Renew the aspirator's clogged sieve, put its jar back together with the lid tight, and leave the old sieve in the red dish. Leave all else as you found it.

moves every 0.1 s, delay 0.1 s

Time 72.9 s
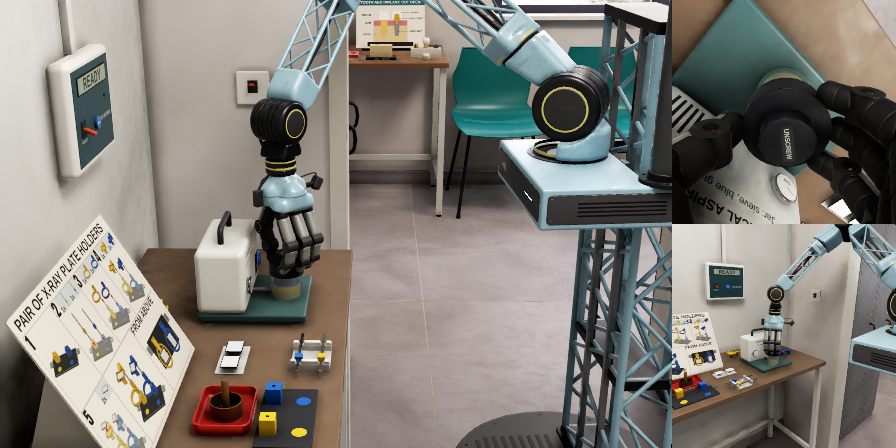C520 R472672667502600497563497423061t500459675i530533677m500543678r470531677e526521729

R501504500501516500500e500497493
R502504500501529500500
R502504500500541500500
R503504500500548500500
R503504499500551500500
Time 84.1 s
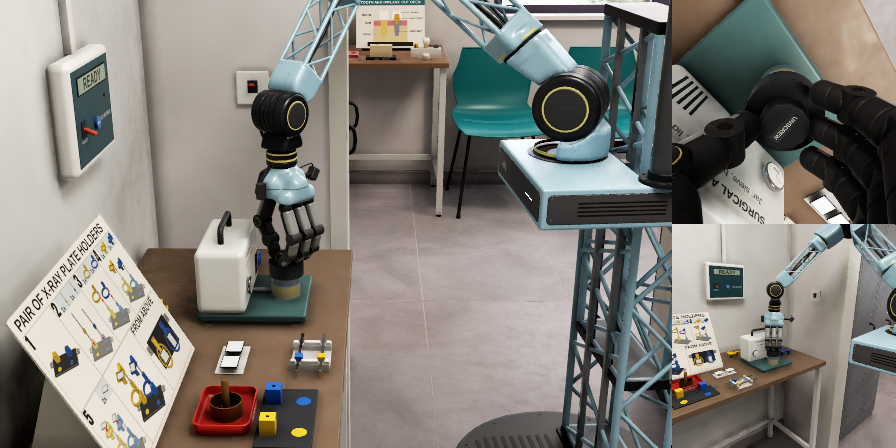C520 R472668667501600500561499421037t500470676i530528678m500530678r470524677e529517725

R501502501501552501500e506487474
R502502501500553501500r500495499
R503502501500553501500i500485495
R503502500501554500500
R503502499501555500500
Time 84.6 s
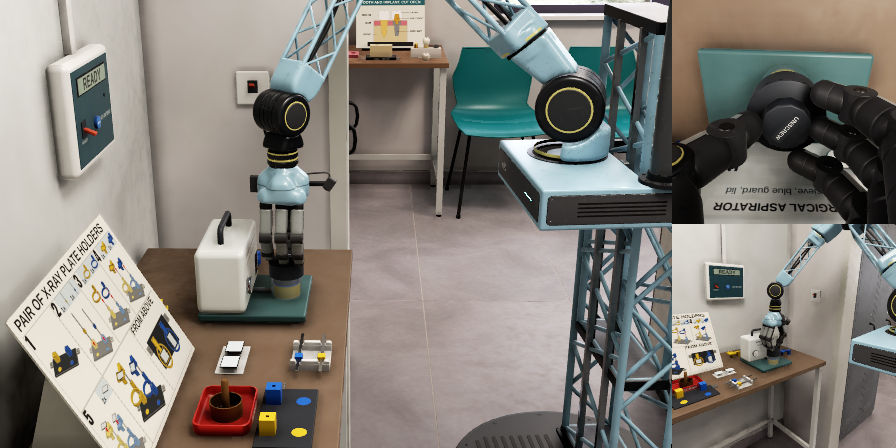C520 R472668667500600500474500403036t500471676i530528678m500530678r470515675e532510713

R504502499500555500500
R504502498500555500500
R504502497501555500500
R503502496501555500500
R503502496500555500500
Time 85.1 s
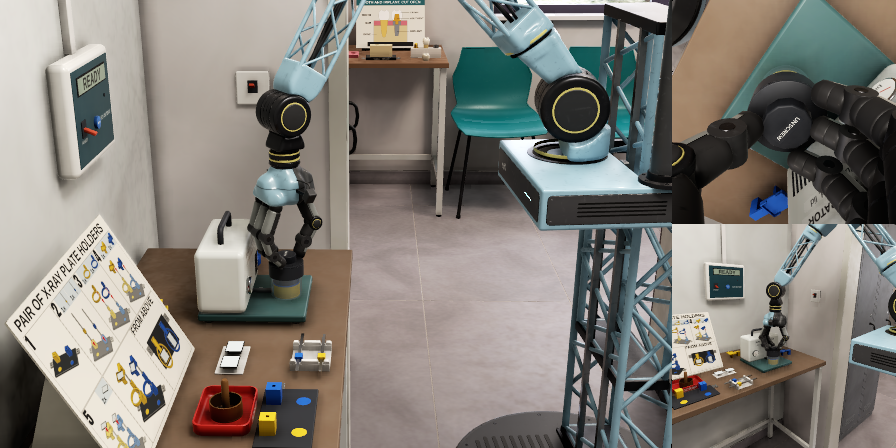C520 R473668667500600500409500458036t500472676i530529678m500531678r470515675e535507701

R501502496500556500500t500524490i500487496m500481495r500498499
R500501496500557500500t500521492i500495500m500480496r500498500
R499501496500557499500t500518493i500499501m500480496r500499500e503499473
R498501496500557499500t500516494i500501501m500481496r500501501e502501475
R497502497500558499500t500512495i500503501m500482497r500502501
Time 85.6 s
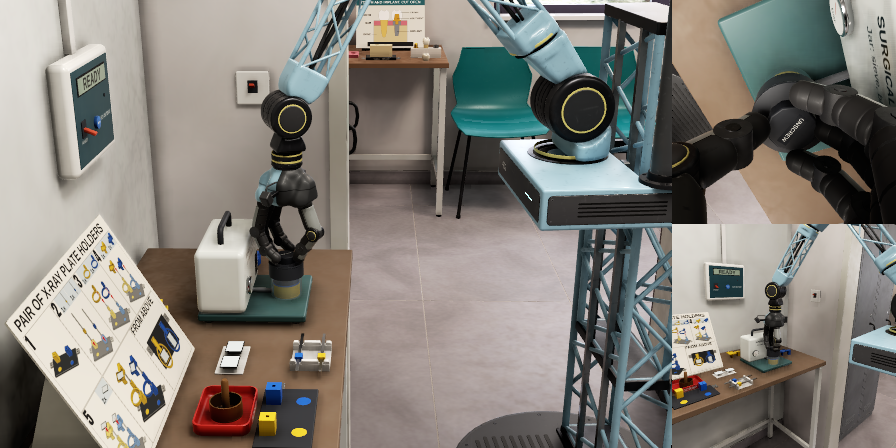C520 R474668666499600500415499553034t500477675i530513674m500534678r470513674e538504686

R498502498499558500500t500510496i500504501m500484497r500504501
R498502498499557500500t500508497r500504501
R498502499499557500500i500503501m500485498
R498502499499557499500t500510497i500501501m500484498
R498502500499557500500t500512496m500483497r500499500
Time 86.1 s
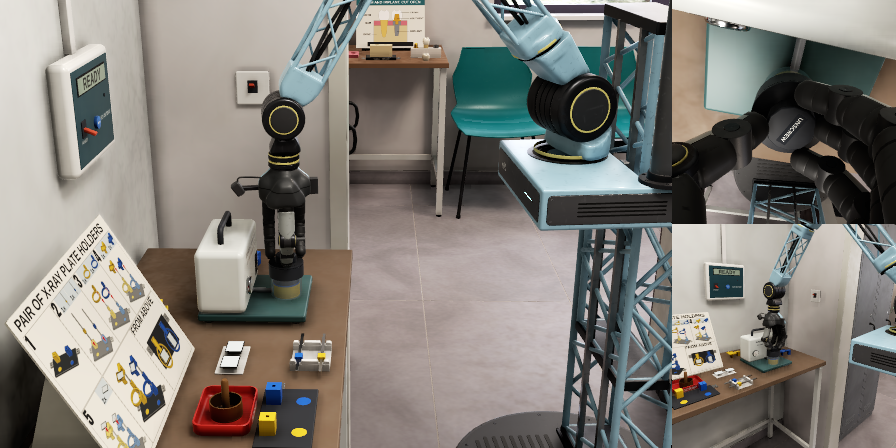C520 R472668665499600501500499600035t500476675i530517676m500534678r470518676e540505672

R499502500499558500500i500499500
R499502500499558500500
R500502500499557500500m500484497e503506477
R500502500500552501500t500507498m500491499
R501502500500543501500t500501500i500501500m500499500
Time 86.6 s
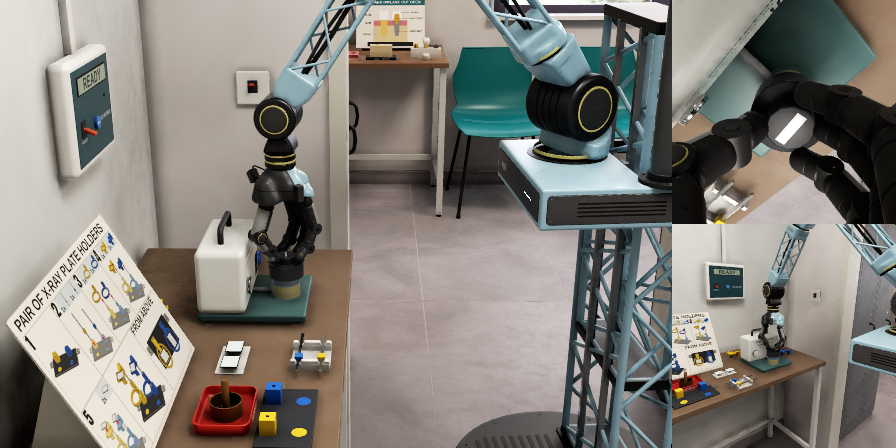C520 R471668666501600500584499554035t500475675i530516676m500533678r470516676e542508658

R501502500499529501500t500499500m500501500r500501500
R502502500499515501500i500502500r500502500
R502501500500501500500t500500499i500502500m500502500
R503499499500488500500t500500499i500502500r500502500
R502498500500476500500t500497499i500505500m500507500r500505500
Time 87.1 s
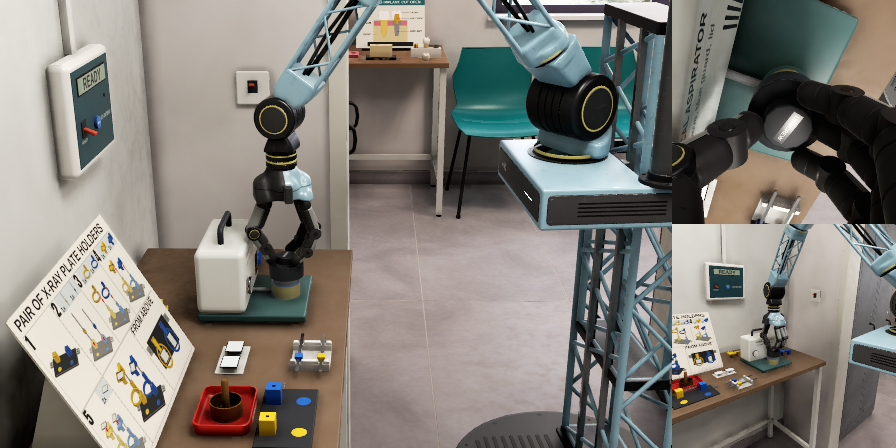C520 R472668666500600500595499530039t500471676i530518676m500533678r470518676e543509653

R502497501500465500500t500492499i500513501m500511500r500513501
R501498500500457500500t500488500i500517502m500511500r500517502
R500499500499454500500t500485500i500517502m500510500r500517502
R499500500499453500500t500487500i500515501m500510500r500515501
R499499500500453500500t500489500i500514500m500510500r500514500
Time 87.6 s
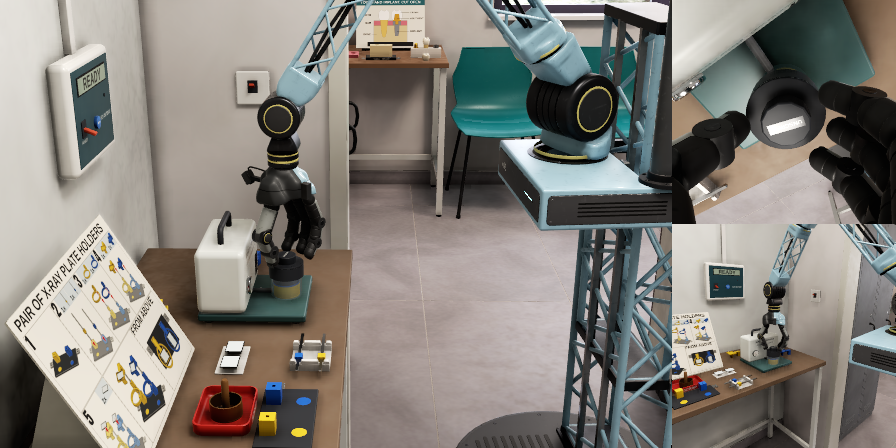C520 R472668666500600500557500582064t500459675i530536678m500546678r470536678e542507661

R500502500500453500500t500491500i500512500m500510500r500512500e493498525
R500509500500454500500m500506500
R500514501500458500500t500505500i500494500m500495500r500494500
R501515500500467500500t500510500i500488500m500489500r500488500
R501510499499478500500t500512500i500488500m500488500
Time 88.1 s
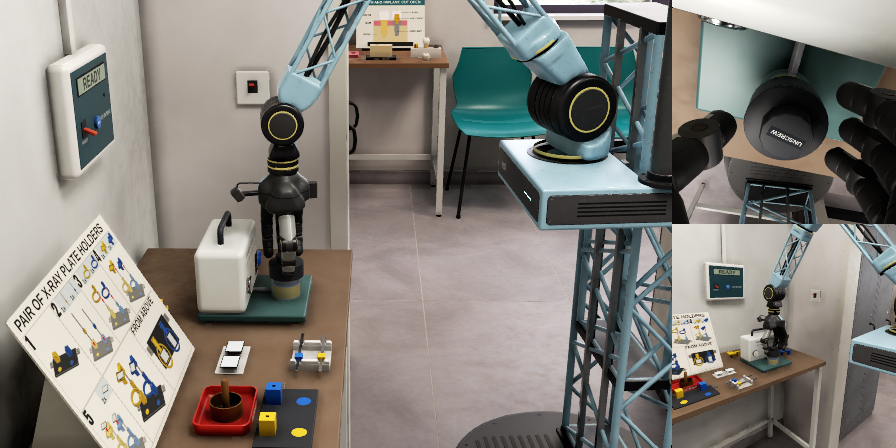C520 R472672666500600501479499598079t500451675i530546678m500553678r470545678e538507672

R500505500499490500500t500511500i500495500m500489500r500490500
R500501499t500499500i500495500m500495500r500495500
Rt500500501i500499500m500499500r500501500
R501501498t500509498i500495499m500495499r500497499
Rt500520495i500491498m500489498r500492498
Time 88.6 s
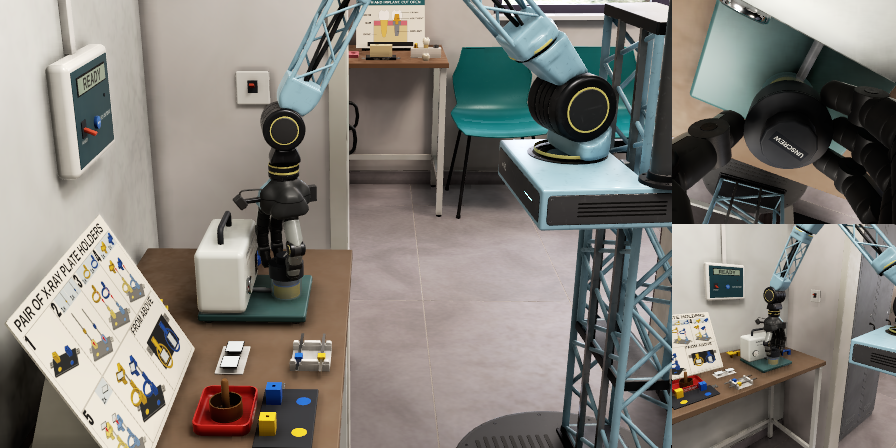C520 R472674666500600500466500594066t500457676i530536678m500547678r470537678e536508675

Rt500527492i500487497m500484497r500487497
R500500500m500483497r500487497
Rt500525493i500487497m500481497r500485497
R500499500500504500500r500486497
R500499499500513500500
R500500499500521500500
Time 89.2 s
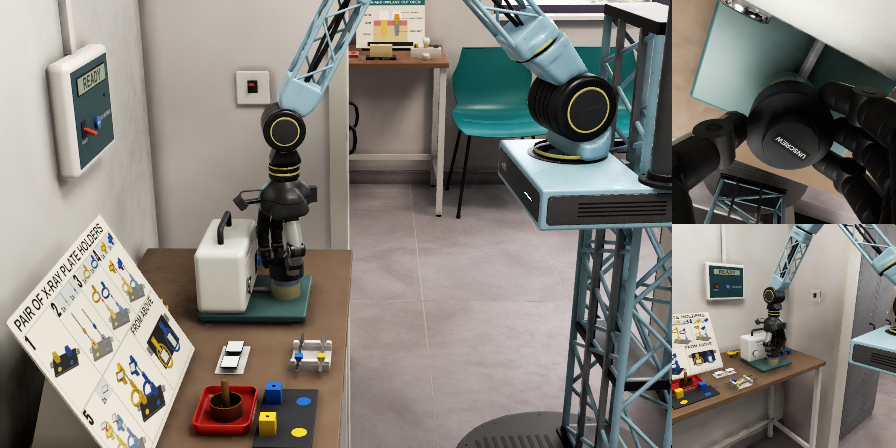C520 R473674666500600501470499595062t500461675i530534678m500547678r470535677e536508673

R500499499499524500500
R500499499499521500500
R500500499500515500500
R500499499500511500500
R500499499500510500500
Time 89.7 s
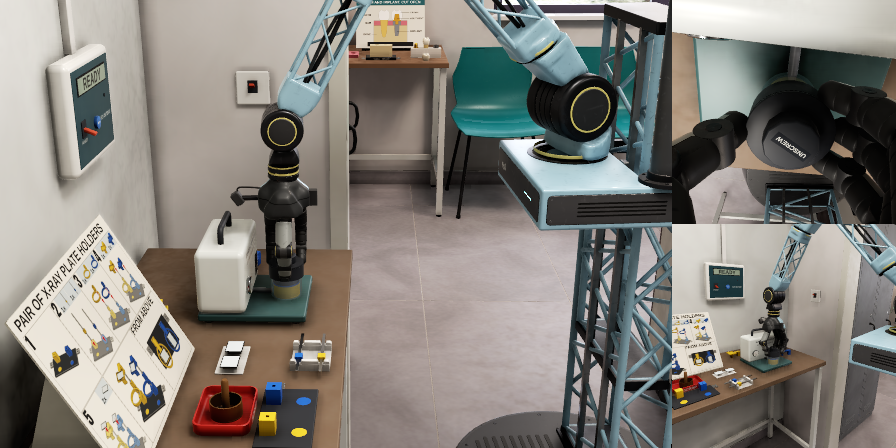C520 R472674666500600500501500600062t500461675i530534678m500547678r470535677e537509669

R500499499499509500500
R500499499499509500500
R500499499500509500500
R500499499500509500500
R500500500500499500500
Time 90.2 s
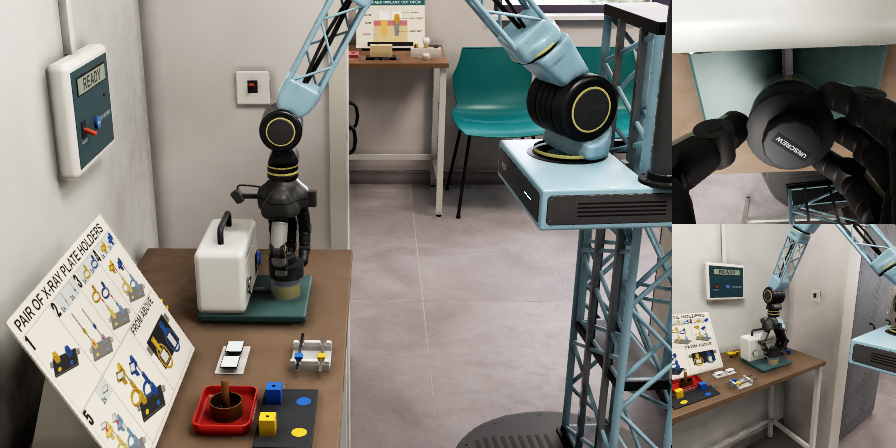C520 R472674665500600501516499599062t500462675i530533678m500547678r470535677e537509667

hold
hold
hold
hold
Rt500520495i500490498m500484498r500490498
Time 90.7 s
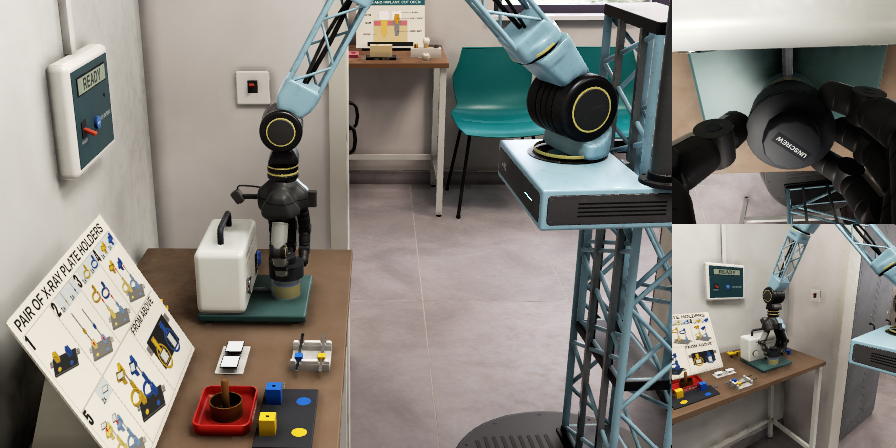C520 R472674666500600501514499599062t500462675i530534678m500547678r470534677e537509667

R500500501t500508499i500496500m500494500r500496500
Rt500499500i500501500m500501500r500501500
R500500502
Ri500501500m500501500r500501500
R500497503t500500499i500501500m500501500r500501500
R500483502t500499500i500503500m500503500r500503500
R501466502500500501500t500494500i500509500m500506500r500509500
